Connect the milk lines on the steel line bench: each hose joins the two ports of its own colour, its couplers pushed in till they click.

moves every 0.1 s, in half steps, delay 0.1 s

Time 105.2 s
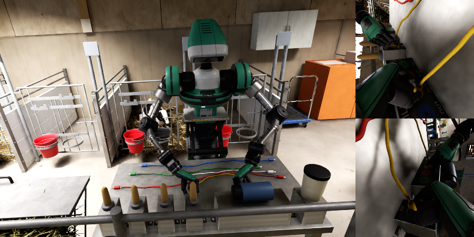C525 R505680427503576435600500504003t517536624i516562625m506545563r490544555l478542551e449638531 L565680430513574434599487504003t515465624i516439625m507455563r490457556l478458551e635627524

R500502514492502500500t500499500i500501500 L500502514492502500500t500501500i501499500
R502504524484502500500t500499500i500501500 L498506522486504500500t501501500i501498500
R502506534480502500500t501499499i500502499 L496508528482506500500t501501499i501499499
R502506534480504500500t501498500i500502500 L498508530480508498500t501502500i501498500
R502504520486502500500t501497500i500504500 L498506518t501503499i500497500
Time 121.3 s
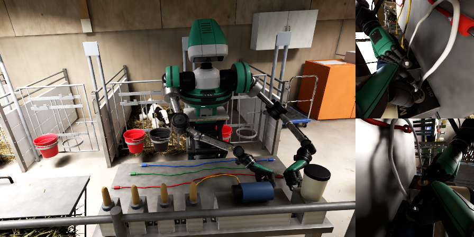C525 R593680432502565424600499502000t519537624i517557625m507544566r490541559l479540553e497623503 L625680434500565424600501500001t520466625i516443626m507457571r491459563l479460557e647630547

Rt499526488l500501499
Rt499527488i503474487m500500499r499501499
R490504476t499524489i503477489 L502500480t498494499i501506499
R496500496t498510495i501490495m500500502r500500502l501499502 L500500502t500499500i500501500
R500496510t496492500i498508500m500499507r500499504l500499503 L498498514t500501500i500499500
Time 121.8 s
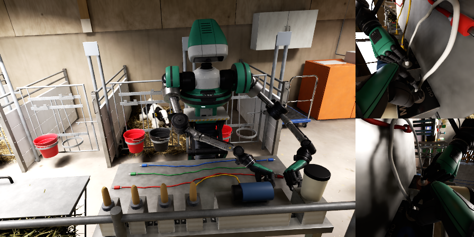C525 R593680432502564424600499502000t519537624i518557625m507544564r490542557l478542552e497624503 L625680434500565424600501501001t520466625i517443626m507457571r491459563l479460557e647630548

R500490514t496484501i497515501m500499508r500498508l500499505 L496494514t500501500i499498500
R496474522t497482501i498516501m500500504l500499503 L496484518t501502500i500497500
R490458534500504500500t499488500i499511500m500500502 L498470526500498500500t500503500i499496500
R472448544500510500500t500496500i500503500m500500502l500500502 L498462532506492500500t498507499i499492499m500500501r500500501l500500501
R434452552502518498500m500500503 L492462534516482500500t497511499i499488499m500500502r500500502
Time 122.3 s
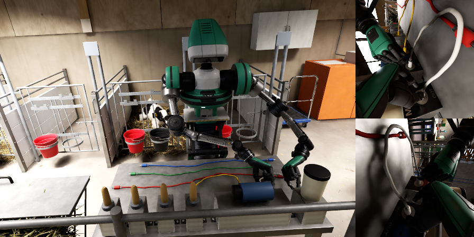C525 R591674438500565424600500499023t515521624i515574625m507544572r490540565l478540557e492625504 L624676439502565424600501503006t520469626i516439626m507457571r491459563l479460557e650627554

R402464553502526498500i500499500e406522521 L488468536522476498500t496509499e548430518
R384480547502530498500l501500501 L482474538524474498500m500500502l500500501
R378492541502530500500 L480478538524472500500t498501500r500500501
R376498537502532500500 L480482540524472498500i500499500
R376498537502534498500l500499501 L480488540524472496500l500501501
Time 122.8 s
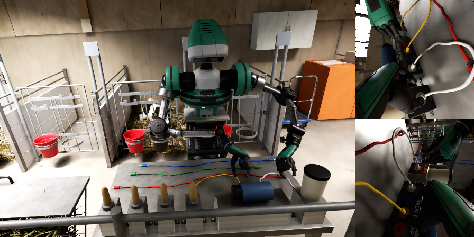C525 R563667450483566427597498476022t515521624i515573625m507544574r490540566l479540559e468631510 L621669450518579441597496525022t515479625i515428625m507457574r491459565l478460559e661610559

R376500537504534498500e418502548 L480490538522470496500
R376500537504534500500e422492548 L480492538520468494500
R376500535502536500500e426490552 L478494540518468492500
R376500535502536500500e428484554 L476496540516468492500
R376502537504536500500e430478554 L478498542514466490500
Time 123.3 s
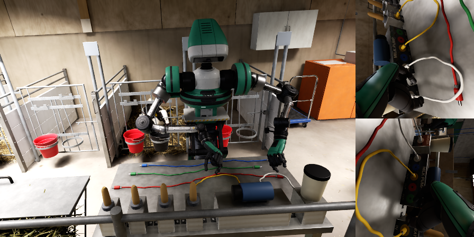C525 R529667460463568437585496447022t515521624i515573625m507544574r490540566l478539559e446631524 L616667462536586464586484549021t515479625i515428625m507457574r491459566l478461560e663607559

R374500535504538498500e432470554 L476498542510466488500
R374500535502538498500e434462552 L476498542506466488500
R374500535502536500500e438452552 L476500544502464488500
R376500535504536500500e442444550 L474500546498464488500
R376500535504538498500e446434548 L474498546494466488500
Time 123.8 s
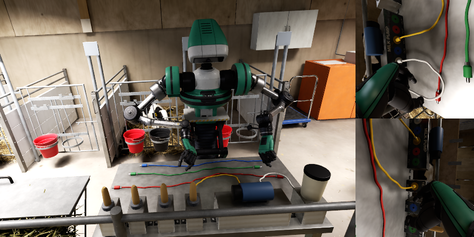C525 R494666470447570453563496422022t515521624i515573625m507544574r490540566l478539559e427621538 L610667474553583484564473572021t515479625i515428625m507457574r491459566l478461560e658617560

R374502535504536500500 L476500546490466490500
R374502535504534500500 L478502544488468490500
R374500535502534498500 L478506544486468490500
R374498535502534498500 L478510542482470492500
R376498535504532500500 L480520538480470494500
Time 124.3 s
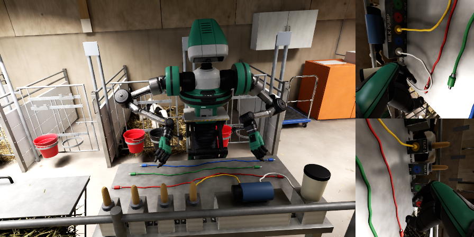C525 R460666480437573474535497406022t515521624i515573625m507544574r490540566l478539559e413600551 L604667486563577494536478591021t515479625i515428625m507457574r491459566l478461560e650628563

R378506535504532500500 L484530532480470496500
R380520533502530500500 L490540524480470496500
R402540527502526498500 L494546514480472496500
R442564514502522498500 L496544506480478498500
R476574506502518500500 L498540500486484500500e484514506
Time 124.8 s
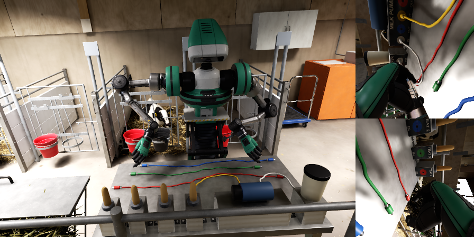C525 R430672488433574493509499400022t515521624i515573625m507544574r490540566l478539559e410579558 L601677493567574498509495599021t515479625i515428625m507457574r491459566l478461560e640637569

R494562502 L500536498492492500500
R500540500500504500500 L502526498498496500500
R502518500 L502512502
hold
hold
